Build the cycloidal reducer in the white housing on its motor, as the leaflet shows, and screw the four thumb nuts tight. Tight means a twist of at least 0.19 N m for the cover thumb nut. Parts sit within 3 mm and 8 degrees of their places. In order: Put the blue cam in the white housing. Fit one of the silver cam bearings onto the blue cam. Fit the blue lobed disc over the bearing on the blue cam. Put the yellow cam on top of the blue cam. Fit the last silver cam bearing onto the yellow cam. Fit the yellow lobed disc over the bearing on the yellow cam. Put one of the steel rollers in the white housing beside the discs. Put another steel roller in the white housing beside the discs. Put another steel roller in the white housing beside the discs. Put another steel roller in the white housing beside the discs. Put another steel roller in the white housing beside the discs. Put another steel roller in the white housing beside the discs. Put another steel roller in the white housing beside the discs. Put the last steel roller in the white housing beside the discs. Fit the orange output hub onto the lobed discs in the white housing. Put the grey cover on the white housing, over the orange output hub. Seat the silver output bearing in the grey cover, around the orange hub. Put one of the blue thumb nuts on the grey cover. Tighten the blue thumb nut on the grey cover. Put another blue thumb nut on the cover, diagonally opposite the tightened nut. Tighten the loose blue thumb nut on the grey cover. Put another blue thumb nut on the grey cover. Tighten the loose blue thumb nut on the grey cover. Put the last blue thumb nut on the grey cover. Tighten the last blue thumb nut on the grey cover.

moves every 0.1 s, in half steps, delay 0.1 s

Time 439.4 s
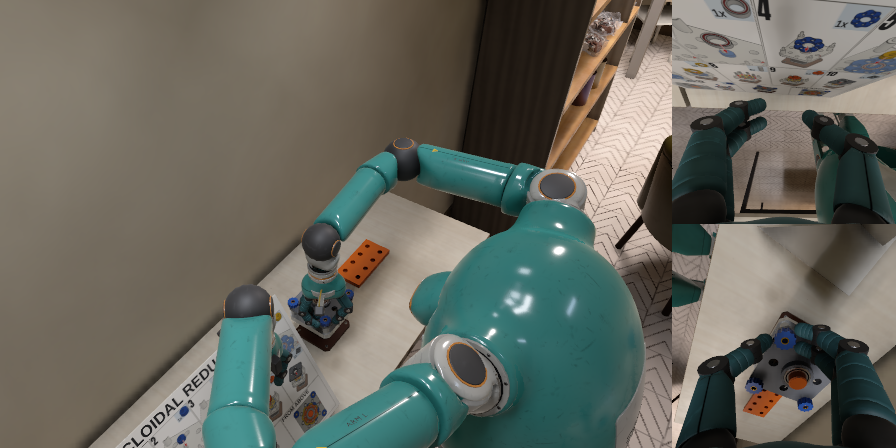C543 R490737433499600501401499487028t500477645i512522647m488522646e536676491 L467714374501600501559499581039t500529645i512473647m488473647e478643302

R500502500500400500500m500501500
R500500500500398500500e500494500
R500500500500398500500
R498500501500400500500
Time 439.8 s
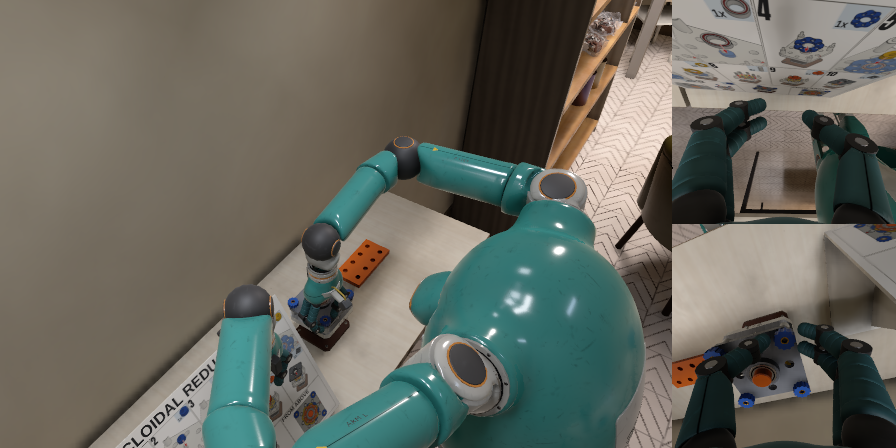C543 R490737433499600501430500428030t500476645i512523647m488523646e536676491 L467714374501600501559499581039t500529645i512473647m488473647e478643302

R500500500500406500500
R500500500500442500500
R500500500500480500500
hold
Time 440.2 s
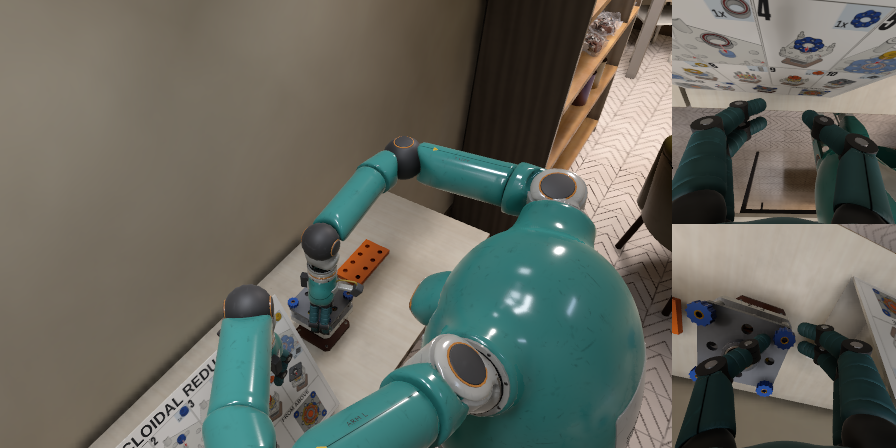C543 R490737433500600501477501403030t500476645i512523647m488523646e536675491 L467714374501600501559499581039t500529645i512473647m488473647e478643302

hold
Rt500504500i500496500m500496500
R500500500498502501500i500495500
R500500500498504501500t500504500i500495500m500496500
R500500500500504500500t500504500i500495500m500496500
